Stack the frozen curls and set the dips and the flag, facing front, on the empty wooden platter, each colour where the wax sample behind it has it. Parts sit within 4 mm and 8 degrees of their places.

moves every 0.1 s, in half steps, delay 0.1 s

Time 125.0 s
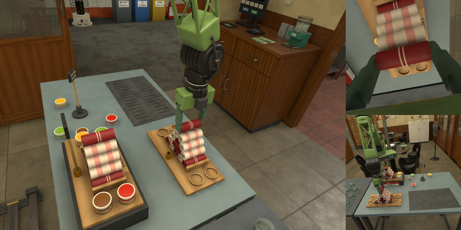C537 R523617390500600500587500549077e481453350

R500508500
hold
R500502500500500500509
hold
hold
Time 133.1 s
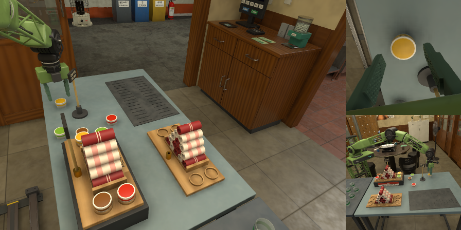C537 R387640449500600500576501565062e404525347

hold
hold
R500498500
hold
R498500501
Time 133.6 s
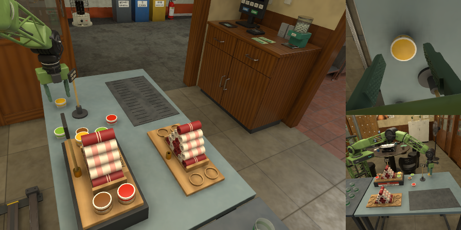C537 R387641449500600500576500565062e404526347

R498500501
hold
R500498500
hold
hold
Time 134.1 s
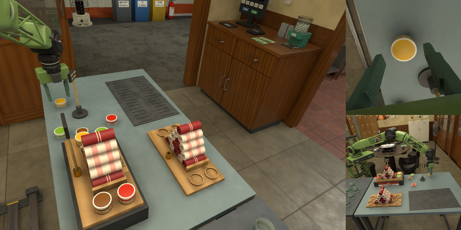C537 R387640449500600500576500565062e404526347

R500514500
R500528500
R498534501
R500528500
R500518500
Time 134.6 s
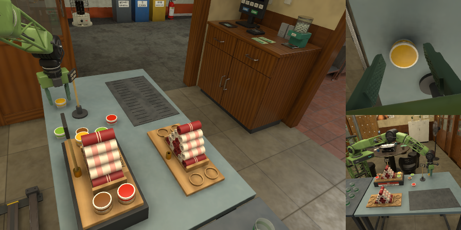C537 R387646449500600500576500565062e403529347

R501512502
hold
R500502500
R500500500502500499479
hold
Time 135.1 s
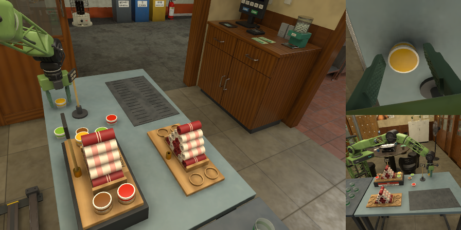C537 R387648449500600500576500565060e403531348

hold
hold
R500498500
R502486499
R503468497500500500497
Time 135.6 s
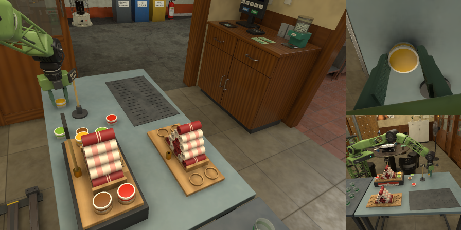C537 R387648449500600500576500565043e403531348

R510438497
R519414495
R526398491500502500500
R531396490
R535396489
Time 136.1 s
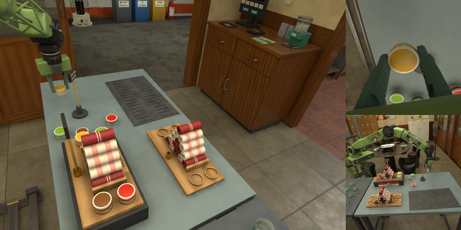C537 R393624447500600501577499564043e407512343

R537396488498502501500
R538398487
R541402487499504498500
R547416485499506498500
R559438481500508500500
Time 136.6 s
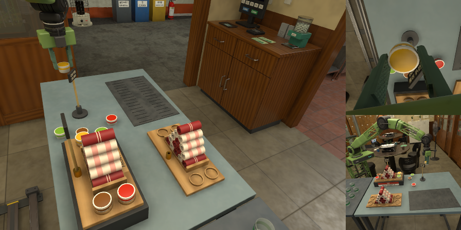C537 R402599444500600500578500562043e413497337

R581470476500510500500
R595496472500514500500
R600524471498518501500
R597540470500518500500
R594548470499518498500
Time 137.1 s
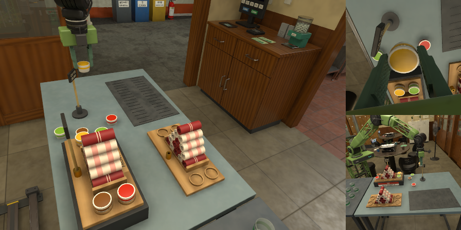C537 R426597437500600500586500552043e426485332

R593550471499520498500
R594550473500520500500
R594550470500520500500
R594550470500520500500
R593552471500520500500
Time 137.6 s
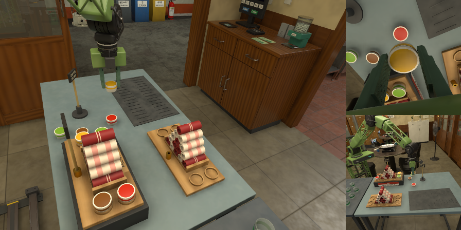C537 R454612428500600500594500533043e445485332

R593550471500518500500
R593548471500516500500
R593548471499514498500
R593550471499514498500
R593550471500512500500
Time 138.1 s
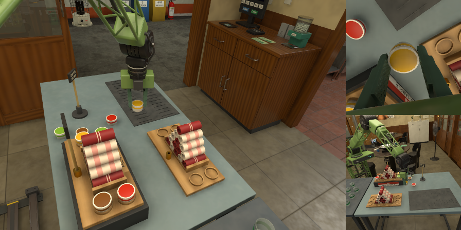C537 R478625421500600500598500519043e458489332

R593550471500510500500
R582548474
R566544480502502499500
R543534486502502499500
R524522491
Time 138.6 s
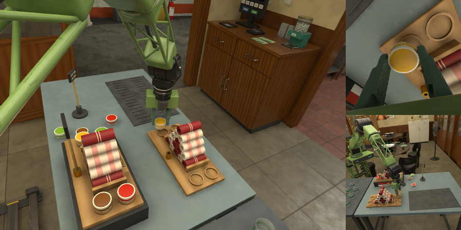C537 R499638414500600500599500513043e474496332

R509510498
hold
hold
hold
R498508501
R498514501
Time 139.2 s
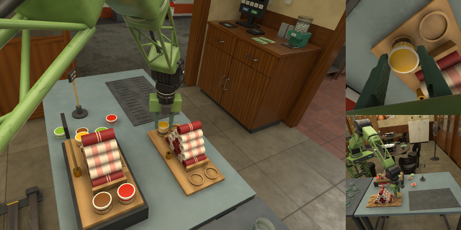C537 R501640413500600500599500513043e476499332

R498516501
R500514500
R500510500
R500506500
R500502500
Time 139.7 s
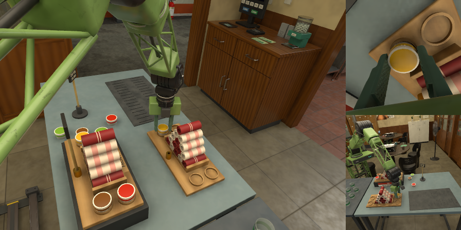C537 R501644413500600500599500513043e476501333

R500502500500500500508
hold
hold
hold
R500498500
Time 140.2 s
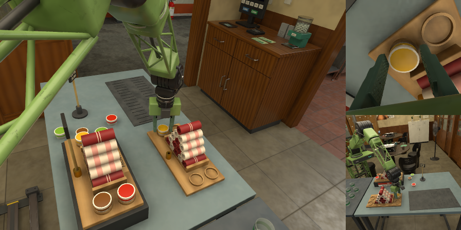C537 R501644413500600500599500513051e476501333

R496486501
R490474503500500500511
R468464508
R442464514
R417474521
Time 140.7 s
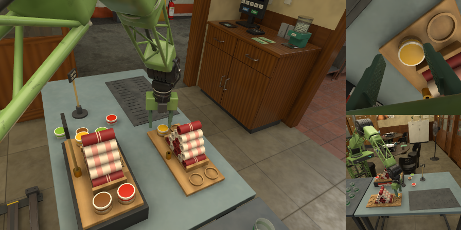C537 R496638415500600500599500513062e474498332

R402488525
R395498526
R395500526
R395502526
R398508526
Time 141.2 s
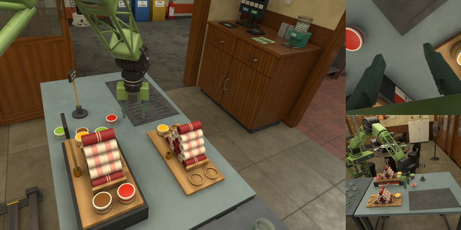C537 R466636422500600500599499513062e453496336

R408514523
R424518518
R449518513
R471516508
hold
